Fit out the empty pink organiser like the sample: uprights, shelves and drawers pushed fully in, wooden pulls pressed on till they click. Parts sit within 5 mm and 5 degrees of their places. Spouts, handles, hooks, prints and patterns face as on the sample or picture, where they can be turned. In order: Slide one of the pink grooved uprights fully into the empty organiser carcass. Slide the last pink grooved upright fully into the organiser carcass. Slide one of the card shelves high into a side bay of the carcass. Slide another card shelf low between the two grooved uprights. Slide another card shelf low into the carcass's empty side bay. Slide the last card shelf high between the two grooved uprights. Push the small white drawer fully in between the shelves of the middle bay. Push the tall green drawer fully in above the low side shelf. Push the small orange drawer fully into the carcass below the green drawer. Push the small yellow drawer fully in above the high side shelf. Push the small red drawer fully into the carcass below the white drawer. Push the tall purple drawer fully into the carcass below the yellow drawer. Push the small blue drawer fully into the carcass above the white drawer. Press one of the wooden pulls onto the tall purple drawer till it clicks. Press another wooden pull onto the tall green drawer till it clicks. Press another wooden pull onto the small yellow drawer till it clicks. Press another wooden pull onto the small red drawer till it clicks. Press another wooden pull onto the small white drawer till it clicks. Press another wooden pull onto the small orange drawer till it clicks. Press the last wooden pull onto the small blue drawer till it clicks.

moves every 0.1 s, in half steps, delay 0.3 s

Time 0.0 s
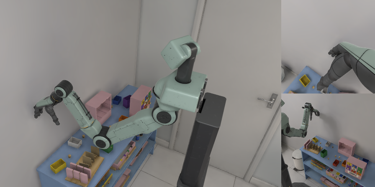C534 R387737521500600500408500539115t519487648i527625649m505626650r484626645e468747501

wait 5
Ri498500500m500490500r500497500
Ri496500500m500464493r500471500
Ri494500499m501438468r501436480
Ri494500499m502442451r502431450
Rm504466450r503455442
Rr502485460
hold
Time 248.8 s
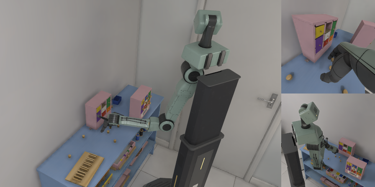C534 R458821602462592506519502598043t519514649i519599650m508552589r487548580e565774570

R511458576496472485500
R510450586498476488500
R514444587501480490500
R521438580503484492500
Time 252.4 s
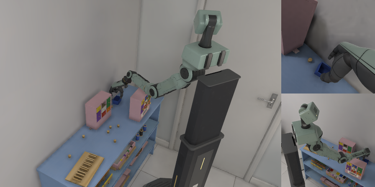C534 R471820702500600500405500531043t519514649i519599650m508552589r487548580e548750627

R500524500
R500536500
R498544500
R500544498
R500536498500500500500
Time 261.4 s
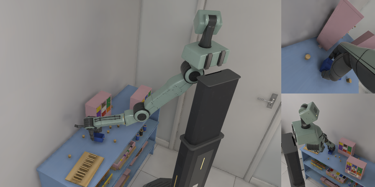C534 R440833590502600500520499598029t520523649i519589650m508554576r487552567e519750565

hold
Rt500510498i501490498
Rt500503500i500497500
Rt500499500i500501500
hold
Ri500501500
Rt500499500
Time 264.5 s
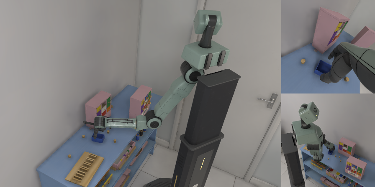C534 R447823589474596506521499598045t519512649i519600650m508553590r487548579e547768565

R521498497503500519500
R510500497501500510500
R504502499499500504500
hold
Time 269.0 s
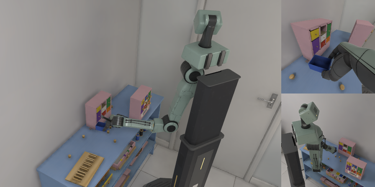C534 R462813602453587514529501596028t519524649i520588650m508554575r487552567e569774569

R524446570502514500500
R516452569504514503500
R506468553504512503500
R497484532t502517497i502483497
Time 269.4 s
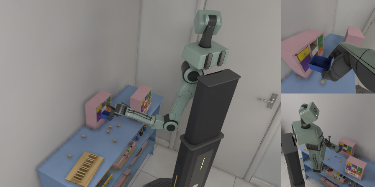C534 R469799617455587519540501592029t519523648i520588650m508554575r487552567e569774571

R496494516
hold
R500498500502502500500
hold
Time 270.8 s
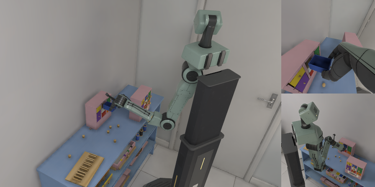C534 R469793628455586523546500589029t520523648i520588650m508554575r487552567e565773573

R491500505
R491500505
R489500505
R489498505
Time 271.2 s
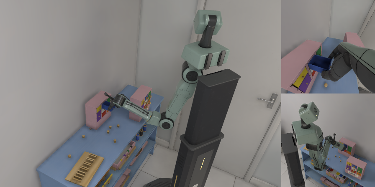C534 R467793629455586523546500589029t520523648i520588650m508554575r487552567e563773574

R491500507
R491500507
R491500505
R489498505
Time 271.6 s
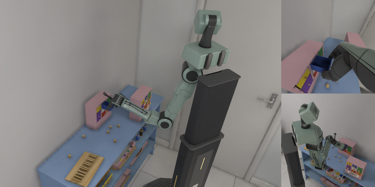C534 R465793630455586523546500589029t520523648i520588650m508554575r487552567e561772574

R489498505
R491500505
R491500505
R491500505
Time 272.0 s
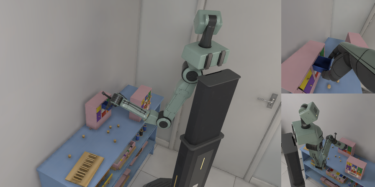C534 R463793631455586523546500589029t520523648i520588650m508554575r487552567e558772575

R491500505
R489500505
R489500505
R489500506
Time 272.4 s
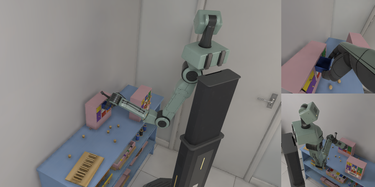C534 R461793632455586523546500589029t520523648i520588650m508554575r487552567e556771575

R491500507
R491498505
R491498505
R489500505
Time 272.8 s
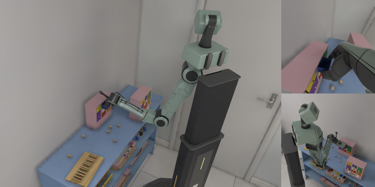C534 R458793634455586523546500589029t520523648i520588650m508554575r487552567e554770576

R489500505
hold
hold
hold
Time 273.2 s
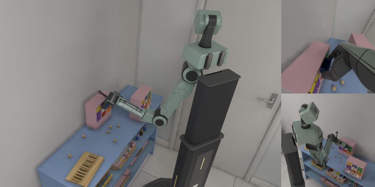C534 R456793635455586523546500589029t520523648i520588650m508554575r487552567e552770577

hold
R500500500t501513498i501487498
Rt500505499i500495499
Rt500499500i500501500
hold
Rt500499500i501500500
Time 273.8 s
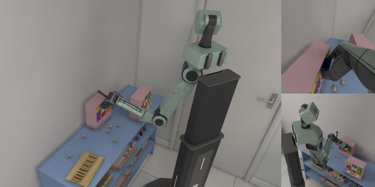C534 R456793635455586523546500589029t520523648i520589650m508554575r487552567e552770577

Ri501500500
Rt500498500i500502500
Rt500494500i500506500m500499503r500499503
Rt500494500i499507500m500499507r500497507
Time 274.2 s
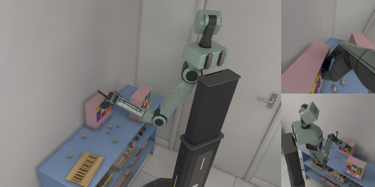C534 R456793635455586523546500589032t519521649i520591650m508554575r487552567e552770577

Rt500496500i499504500r500497508
Rt500499500i500501500m500500507r500498508
Rm500500507
Rm500500506r500500504
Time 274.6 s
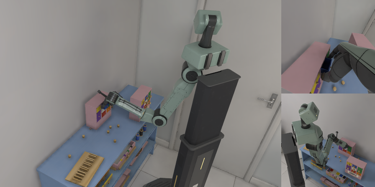C534 R456793635455586523546500589041t519515649i519597650m508553581r487549574e552770577

Rm500500504
hold
hold
hold
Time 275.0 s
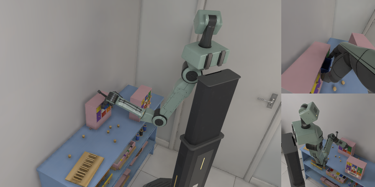C534 R456793635455586523546500589040t519515649i520597650m508553589r487548580e552770577

R504500499
R511500495
R520500489
R527498484
R526496477500496502500
R521496469500494500500
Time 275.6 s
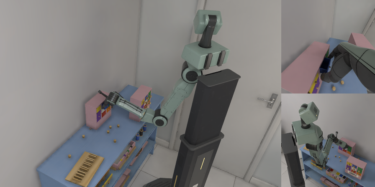C534 R458793634455586523546500589040t519515649i520597650m508553589r487548580e554770576

R507494465500492500500
R493492463500492500500
R480492471500492500500
R474494484500494500500
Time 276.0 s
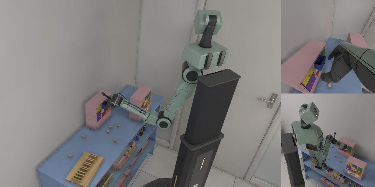C534 R462792627453586521542500591040t519515649i520597650m508553589r487548580e560772574

R472496498500496500500
R475498508
R478500513
R478500513
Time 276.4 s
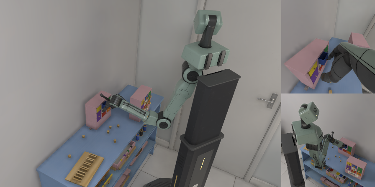C534 R457791623452586520538500592040t519515649i520597650m508553589r487548580e557771573

R480500511
R483498508
R489500505
R493500503
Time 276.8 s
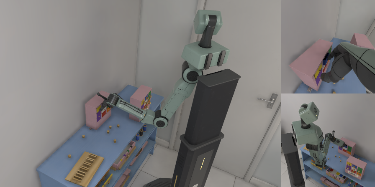C534 R452791626452586520538500592040t519515649i520597650m508553589r487548580e552770574

hold
hold
R500500502
hold
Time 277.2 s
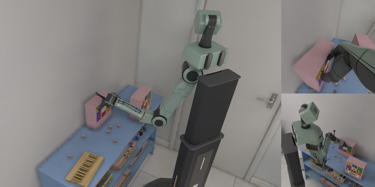C534 R450791627452586519538500592040t519515649i519596650m508553589r487548580e551769575

R500500500t500501500i500499500
R505500497t500505500i500495500
R513500494t500508500i500492500
R526500488t500511500i500490500
R537502481498498498500t500511500i500495500
R533520485497490490500t500503500i500494500
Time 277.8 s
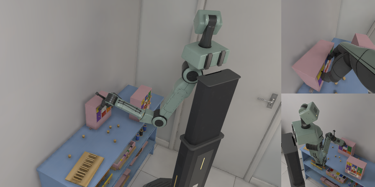C534 R452791626452586520538500592032t519521649i519591650m508553589r487548580e552770574

R521540493497480479500t500502500i500495500
R514552500498476473500i500497500
R512554502498476471500t501509498i501491498m500500498r500500498
R512554502496476473500t500501500i500499500m500500501r499500500
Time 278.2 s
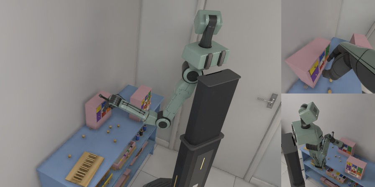C534 R458795623458590515531499595022t519527649i520584650m508553589r487548580e558772574

R512554500496474473500t500502500i500496500m500500501r499500500
R512554500498474473500t499498501i499503501r500500501
R512556500498476475500i500502500
R510556499498476475500t500499500
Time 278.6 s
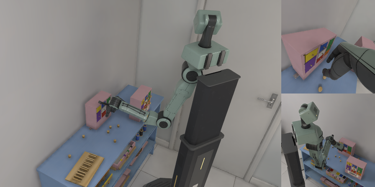C534 R462808622476597506511497599017t520531648i520580650m508553589r486548579e559772574

R510554499497476477500
R508544499496482483500
R506532499497490490500
R502516500
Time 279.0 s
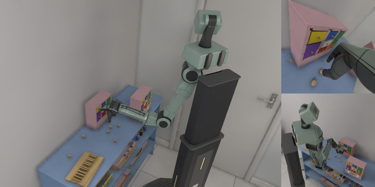C534 R465821622495600501492499600018t519530648i520582650m508553590r486548580e559772575

R502506500500500498500
R500500500
hold
hold
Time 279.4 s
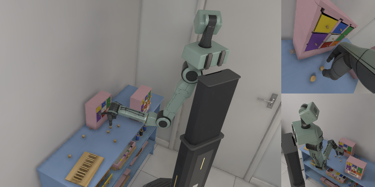C534 R466825622500600500488500599019t519530648i520582650m508553590r486548580e558772575

hold
R502508500
R500518500
R500528500
R500536500500498500500
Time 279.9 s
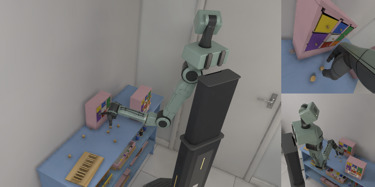C534 R466825622500600500488500599019t519530648i520582650m508553590r486548580e558772575

R500534500
R502528500
R500520500
R500512500
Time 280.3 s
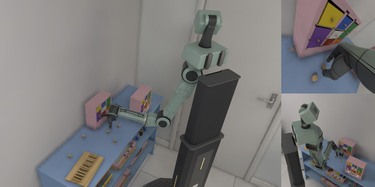C534 R466832622500600500487500599019t519530648i520582650m508553590r486548580e558772575

hold
hold
hold
Rt500503500i500497500
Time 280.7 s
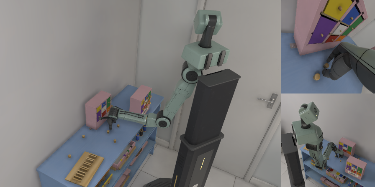C534 R466836622500600500487500599019t519530648i520582650m508553590r486548580e558772576

Rt500507500i500493500
Rt500510500i501490500
Rt500501500i500498500
Rt501506499i501494499m500500498r500500499
Rt500500501i500498500m499500500r500500501
Rt500503500i501496500r500500501
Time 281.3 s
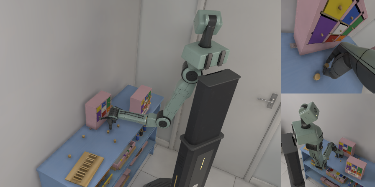C534 R466836622500600500487500599007t519537648i521575650m508553590r486548580e558772575

Rt500501500i500499500m500500501r500500501
Rt501507498i501493498m500500497r500500497
Rt501513496i502488496
Ri502487495m500500496r500500496
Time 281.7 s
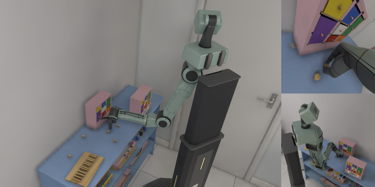C534 R466836622500600500487500599006t520538649i521573650m507553589r486548580e558772575

Rt501515496i502486496m500500496r500500496
Ri502486496m500500496
Rm500500496r500500497
Rm500500496r500501497
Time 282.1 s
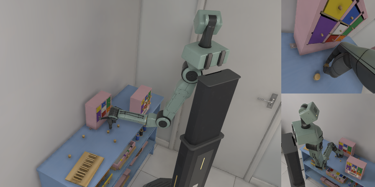C534 R466836622500600500487500599003t519539648i522571649m508553586r486548576e558772575

R500498500t502513496i502487496m500500496r500501497
R500490500t502512496i502488496m500500497r500501497
R500478500502496498500t502511497i501489496m500500497r500501497
R502466500505490493500m500501497r500501497
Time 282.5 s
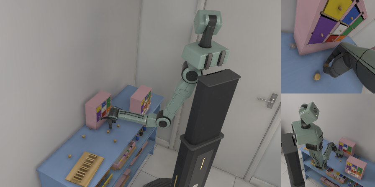C534 R466836622500600500487500599003t519540648i522571650m508553581r486549572e558772575

R502466498508484487500r500501498
R502474498511478481500t502513496i502488496r500501498
R502482498511474477500t502514496i502487496r500501499
R503486496511472477500
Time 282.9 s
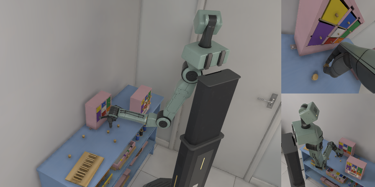C534 R467829622505600504480498598004t519539648i521571650m508554576r486551568e559772575

R505488497511472477500
R505490497513472478500
R503492496513474478500t503513496
R501494496511474477500
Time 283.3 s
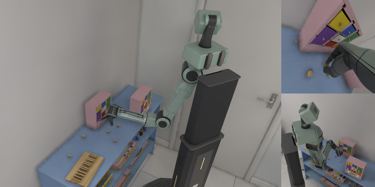C534 R468826622519597513462495592004t519540648i521571650m508554576r486551567e558772574

R501494496511474477500
R501496496511474477500i502488496
R501496496512474475500
R499494496514474476500t502512496
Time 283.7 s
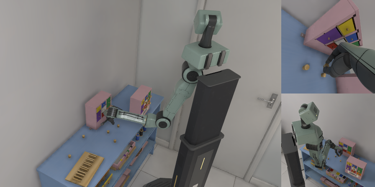C534 R469824622531591527443495582004t520540648i521571650m508554576r486552567e557771573

R499496494513476478500
R499498494512476475500t502513496
R499496496512476475500
R497496495512474475500t502514496i502487495
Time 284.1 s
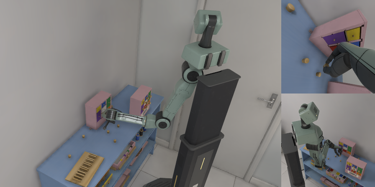C534 R469823622540581543427500568004t520540648i521571650m508554576r486552567e556771572

R497498493512474475500
R499498494514476476500
R499498494514476476500
R499498494512476475500
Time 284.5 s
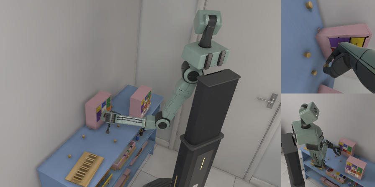C534 R469821621545568558416510553004t520539648i521571650m508554576r486552567e556771571

R499498496512476475500
R499498496514476476500
R499500494514476476500
R499500494514478474500
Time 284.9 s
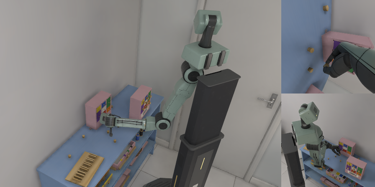C534 R468820620544553573410522539004t520540648i521571650m508554576r486552567e556771570

R499498496514478474500
R497498495514476476500
R499500496512476475500
R501500496512476473500
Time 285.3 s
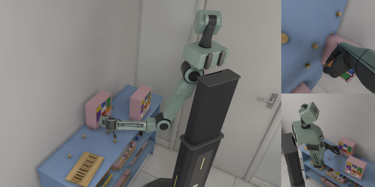C534 R468819620539536585410536526004t520540648i521571650m508554576r486552567e557771569

R501500496514476474500
R501500496514478476500
R499498496514478476500
R499498496514476474500
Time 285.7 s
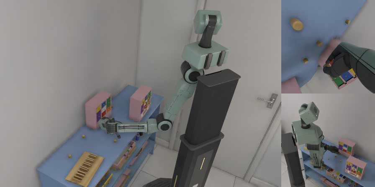C534 R467818619528520594416552513004t520540648i521571650m508554576r486552567e559772568

R501500496514478474500
R500500498514478476500
R500498498514478476500
R498498498514476474500
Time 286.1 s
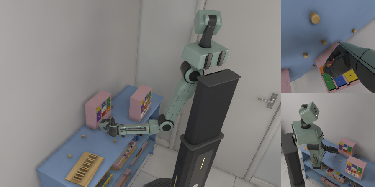C534 R466817618513506599426567506004t520540648i521571650m508554576r486552567e562773568

R498500498514476474500
R500500498516478476500
R500498498516478476500
R498498498514478474500
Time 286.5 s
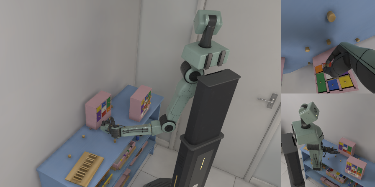C534 R465817618495495600440580501004t520540648i521571650m508554576r486552567e566774568

R498498498514478474500
R498498498516478474500
R500498498516478474500
R500498500514478474500
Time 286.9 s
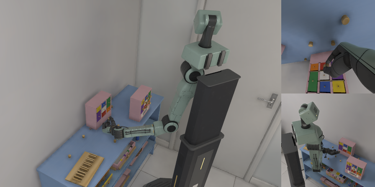C534 R464816617476486596457590502004t520540648i521571650m508554576r486552567e570774568

R498498500514478476500
R498498500516478476500
R498498500516478474500
R496498501516478474500
